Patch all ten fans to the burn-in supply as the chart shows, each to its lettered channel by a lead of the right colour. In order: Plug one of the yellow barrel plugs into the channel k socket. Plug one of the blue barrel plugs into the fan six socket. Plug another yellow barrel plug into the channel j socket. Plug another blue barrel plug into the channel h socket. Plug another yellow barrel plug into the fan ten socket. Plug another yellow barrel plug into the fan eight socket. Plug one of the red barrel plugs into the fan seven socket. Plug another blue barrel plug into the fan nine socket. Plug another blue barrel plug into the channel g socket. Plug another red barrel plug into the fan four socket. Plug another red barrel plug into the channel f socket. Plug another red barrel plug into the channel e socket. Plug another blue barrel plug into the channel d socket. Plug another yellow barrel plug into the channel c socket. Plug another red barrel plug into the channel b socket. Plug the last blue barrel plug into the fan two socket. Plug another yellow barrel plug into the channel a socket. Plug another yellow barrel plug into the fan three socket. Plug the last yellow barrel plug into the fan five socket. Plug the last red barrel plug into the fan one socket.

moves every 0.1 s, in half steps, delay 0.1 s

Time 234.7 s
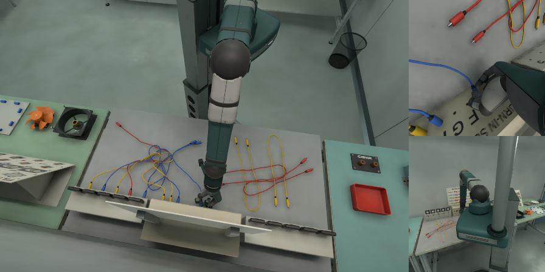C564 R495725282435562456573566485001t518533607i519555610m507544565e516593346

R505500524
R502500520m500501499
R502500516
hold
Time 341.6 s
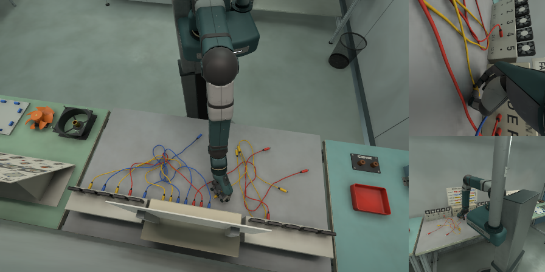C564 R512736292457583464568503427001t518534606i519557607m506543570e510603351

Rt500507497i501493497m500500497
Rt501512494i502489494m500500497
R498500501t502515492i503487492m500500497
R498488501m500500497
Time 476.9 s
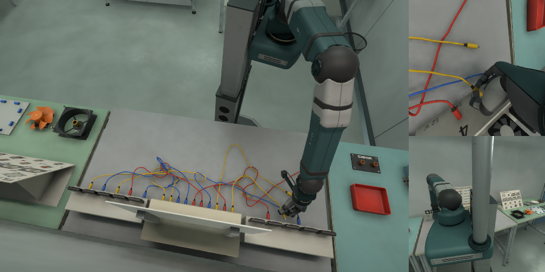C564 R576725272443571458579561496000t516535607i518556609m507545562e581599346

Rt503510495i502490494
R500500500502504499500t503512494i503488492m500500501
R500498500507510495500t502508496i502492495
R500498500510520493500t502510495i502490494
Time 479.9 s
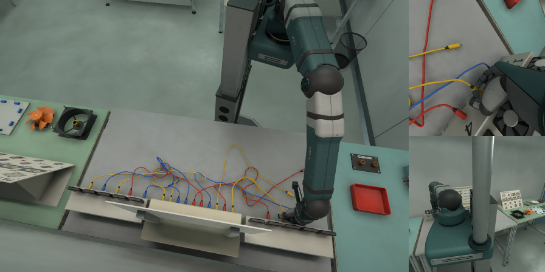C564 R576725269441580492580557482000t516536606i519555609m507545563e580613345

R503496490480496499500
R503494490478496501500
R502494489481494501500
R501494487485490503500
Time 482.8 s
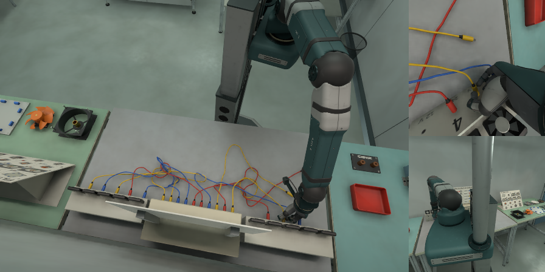C564 R576724267443572460579561498008t518531607i518564607m506544570e581603345

R501498502i500499500m500500502
R509490509
R514482517500498500500t499495500i499504500
R518474526500496500500i499505500
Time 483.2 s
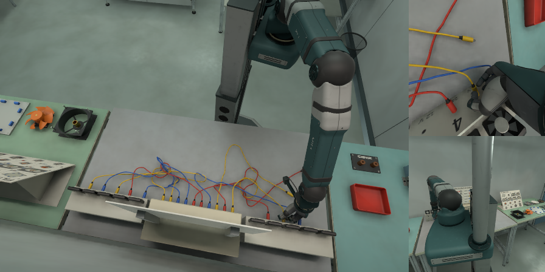C564 R577723268443572460579561498007t518531606i518563607m506544574e581600346

R520468535i499506501
R521466544499508496500t500499500
R518468546496522491500i499502501
R510484535493542483500i500499500
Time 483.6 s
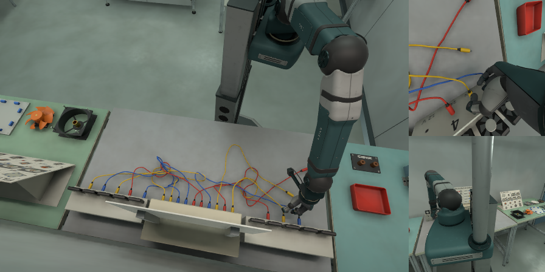C564 R580717275444572460580560497014t517527606i517569608m506544574e583591348

R507500524490558475500i500498500
R506508523488568469500
R507508524487572465500
R507506527486572463500
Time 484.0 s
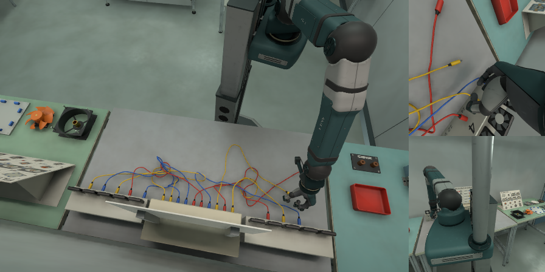C564 R582716283446581480579541454014t517527606i517568608m506544574e583585350

R504508527488570462500
R502510528488570459500
R502512528487570458500
R502512528488568455500
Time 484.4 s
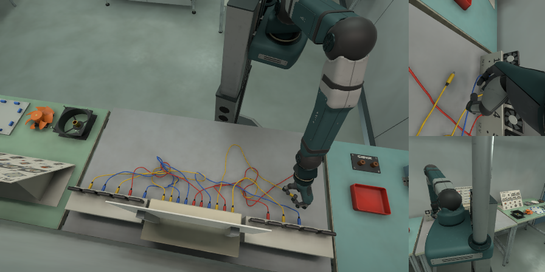C564 R584719289466594496551515415014t517527606i517568608m506544574e581584350

R504512529487566453500
R502516530485566452500
R500518532487564450500
R499520533487562448500
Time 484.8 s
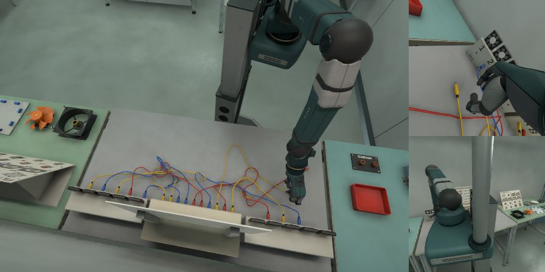C564 R586721295495600496511497401014t517527606i517568608m506544574e580585350

R500520532486558449500
R500520532487552450500
R500516527489544456500
R501514522491536463500
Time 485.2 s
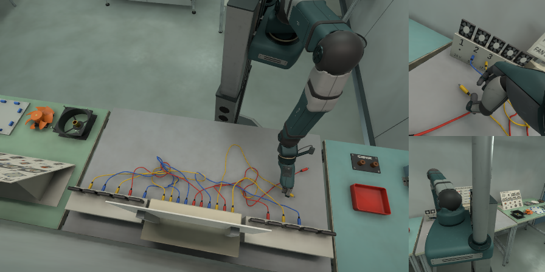C564 R587725301529594481466492406014t517527606i517568608m506544574e578591348

R501514519494528470500
R500510514494520477500
R500506510496514483500
R500506507497510490500
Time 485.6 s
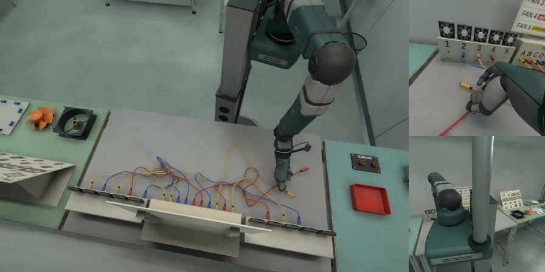C564 R588728305545583467444498417014t517527606i517568608m506544574e578598346

R500504503497506492500
hold
R500500500
hold
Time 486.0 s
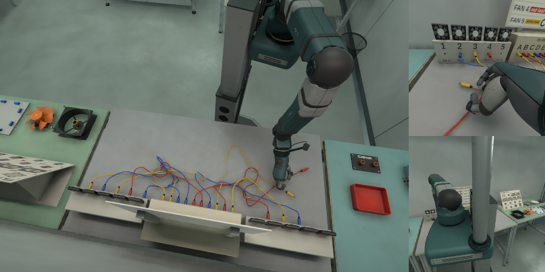C564 R588728305547580464440499420014t517527606i517568608m506544574e578600346

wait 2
R506502484
R511504468503498500500
R515510455503496500500
R516518450501496502500
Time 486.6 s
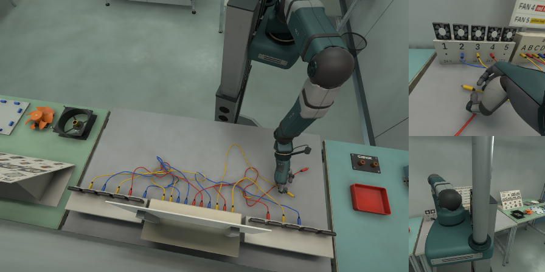C564 R589729301548581466441500419014t517527606i517568608m506544574e579600346

R512528465
R505532482
R501526494
R500518500
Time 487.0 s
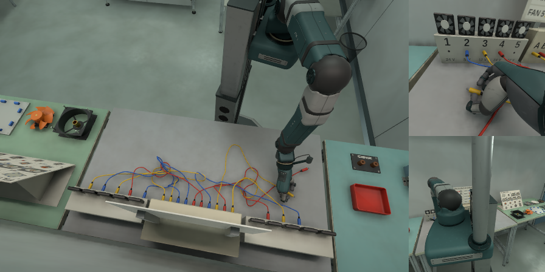C564 R592736294548581467443501418014t517527606i517568608m506544574e580607345

R498508501
hold
R498502501500500500500
Rt500504500i500495500
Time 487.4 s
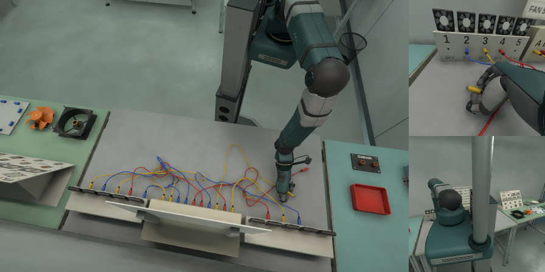C564 R591736294548581467443500418013t517527606i517567608m506544574e580608345

hold
Ri501495500
Rt500502500i501495500
Rt500502500i501495500
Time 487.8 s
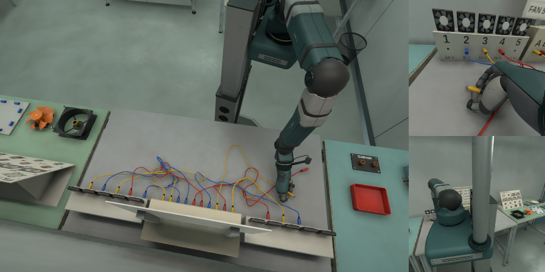C564 R591737294548581467443500418007t518531606i518562608m506544574e580608345

Rt500502500i500495500
Rt499503500i500495500
Rt499503500i500495500
Rt500499500i500499500
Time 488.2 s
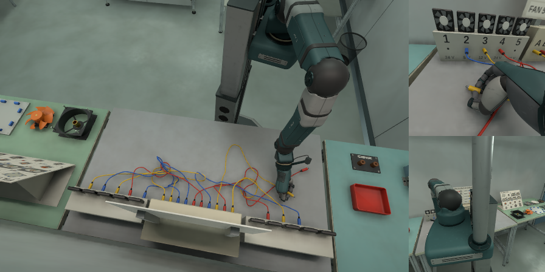C564 R591736294548581467443500418002t518533607i518557608m506544574e580608345

Rt500501499i500499499
Rt501503498i501497498m500500497
Rt500505497i501495497
Rt500504498i501496498m500500497
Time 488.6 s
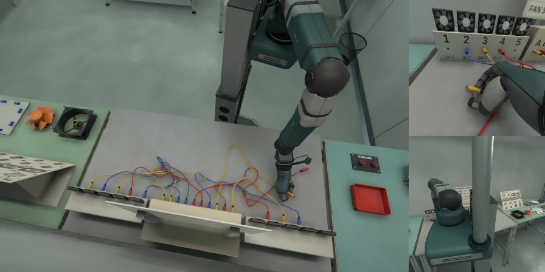C564 R591737294548581467443500418001t518534606i519556607m506544572e580608345

Rt500502499m500500497
Rt500501500i500497499m500500497
Rm500500497
Rm500500497
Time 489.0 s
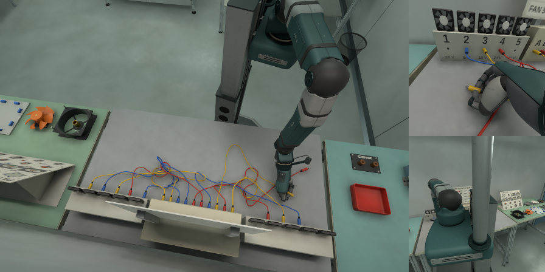C564 R591737294548581467443500418001t518534606i519556608m506544569e580608345

Rt500502499m500500499
Rt500505498i501494498m500500499
R500498500t500506497i501493497m500501498
R501488502t500507497m500500497
R498474504i502493496m500500497
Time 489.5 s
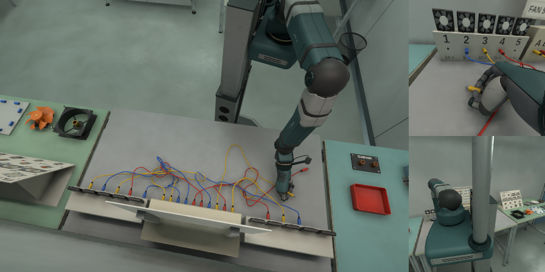C564 R591736294548581467443500418001t518534606i519556608m506544566e580608345

R490458507502504496500m500501498
R480450507504512492500
R463452504511522485500
R447456501517534476500
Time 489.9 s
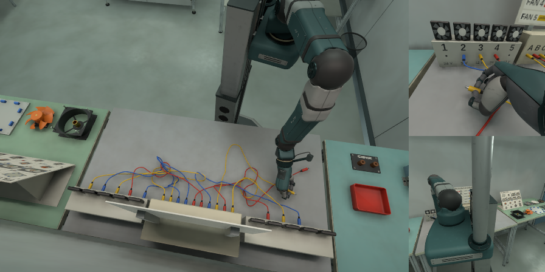C564 R588727296549580466438505422001t517534606i520556608m506545563e577596346

R433460498521544471500t501508496i500492495
R426466496521548468500
R428476492521550468500t502509496i501491495
R429488489521552471500t502511495i502489494
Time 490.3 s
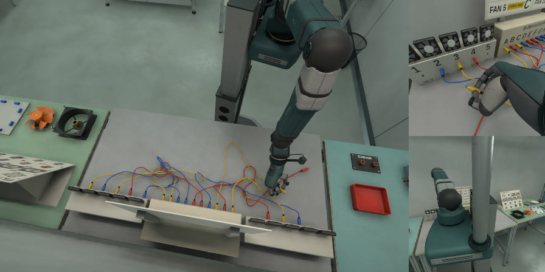C564 R574719295554574460420531449001t518534606i519555608m506545563e569586350

R430496488521552471500t502512494i503488493
R431500485519552472500t502514493i502486491
R435504480519550475500t502515492i502485490
R443510474517544478500i503486490
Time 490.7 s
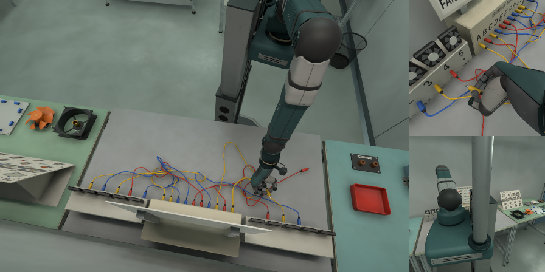C564 R560718291552568449417555488001t518535606i519555608m506545563e561584351

R454516466515536482500
R465522461511528488500
R475526464507518493500
R483524473503508498500
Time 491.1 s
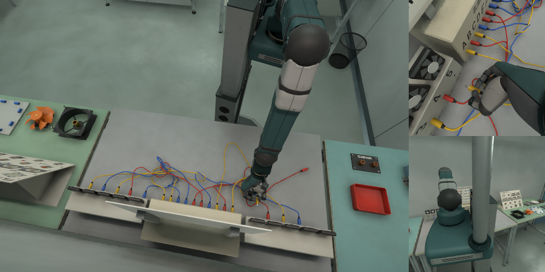C564 R552722283547567443425564514001t518535606i519555609m506545563e558591350

R490518483502502499500
R496514491t501511494i502489492m500500499
R498506497t501507497i501492495
Ri501493495
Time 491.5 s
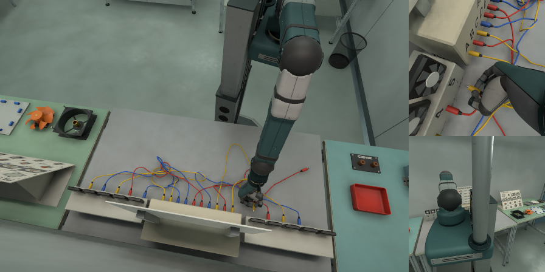C564 R550726280546568443426565517001t518535606i519555608m506545563e558595349

Ri501492496
R500500500
hold
hold
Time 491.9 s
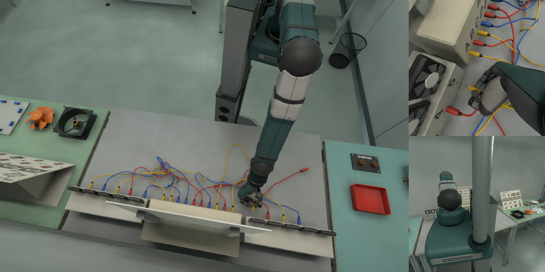C564 R550726280546568443426565516001t518534607i519555609m506545562e558595349

hold
R497498492498498501500
R495498486498494504500
R496498483496492505500
R495496482496494505500
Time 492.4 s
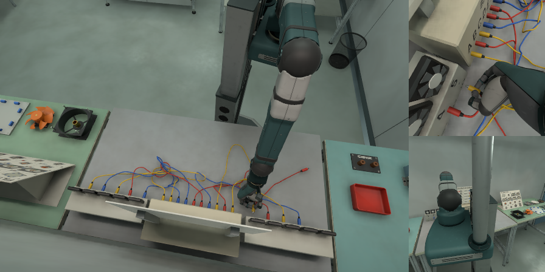C564 R549726278547568443425564514001t518534607i519555609m506545562e558596349

R495498486497496502500
R496498488
R498498487500500500500
R499500488
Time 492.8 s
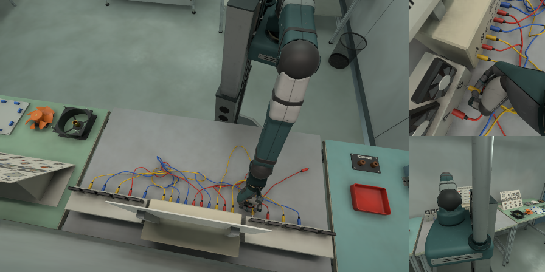C564 R548725275547568443423563510001t518534607i518555609m506545562e557597348

R497500490
R497498490t501510495i502491494m500500501
Rt501511494i502489493
R500498493t502512493i503488492
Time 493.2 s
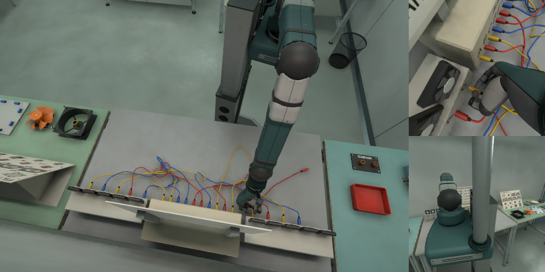C564 R548725274547568444423563511001t517535607i518555609m506545562e557598348

Rt502514493i501486491
Rt503515492i500484489
Rt504514493i503485490
Rt504515492i503484489
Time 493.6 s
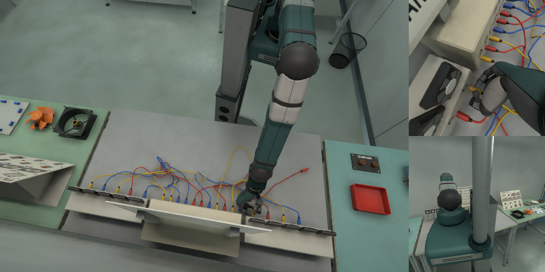C564 R548725273547568443423563511001t516535606i519556609m506545563e557598348

Rt504513493i503486491
Rt504515492i504484489
R499498496506502498500
R501496494509504496500
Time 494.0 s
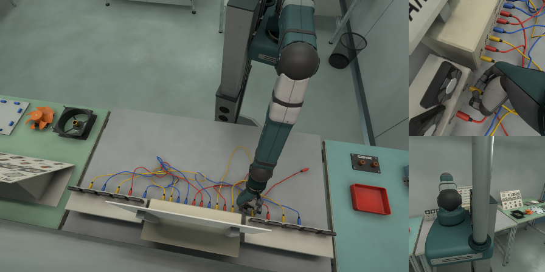C564 R548725273547568444423563511001t517535606i518556609m506545563e557598348

R500496493509504496500
R499496488506504498500
R500496486
R497498482
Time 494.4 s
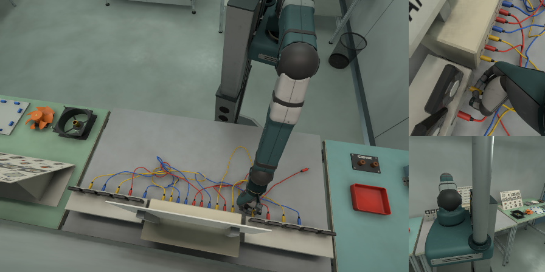C564 R548725273548570447425564517001t516535606i518556609m506545563e558598348

R498498480500500500500
R498496480
hold
hold
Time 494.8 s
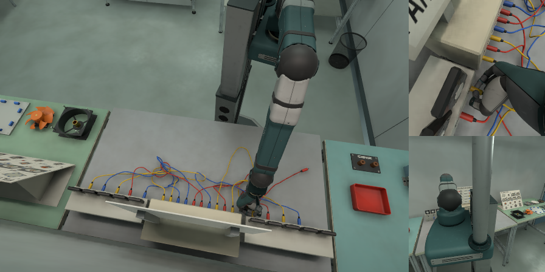C564 R548725271548570447425564518000t516535606i518556609m506545563e558600348

hold
R500496493
R500496497
R501496502
R502496506
